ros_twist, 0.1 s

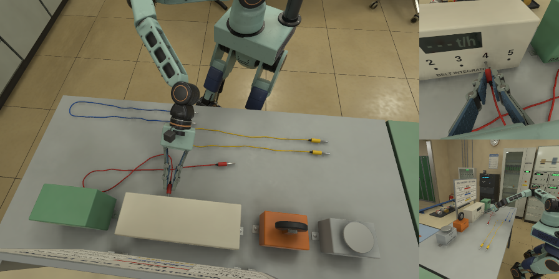R 684 98 61, 76 23 -60, 43 -88 21, 13. Camera 769 321 754, -36 -26 -90, -54 84 -3

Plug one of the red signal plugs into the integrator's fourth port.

twist: {linear: {x: 0.056, y: 0.033, z: 0.005}, angular: {x: 0.00, y: 0.00, z: 0.00}}
gripper: {position: 0.000}
